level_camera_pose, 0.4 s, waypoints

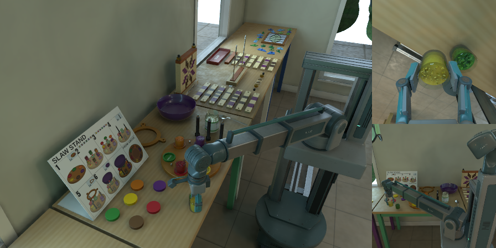R 42 879 724, 0 100 0, -19 0 98, 49. Base. Camera 971, 0 58 82, 100 0 0
R511720431500600500481500598049 B500500500

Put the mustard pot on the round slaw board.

R519718475500600500481500598045
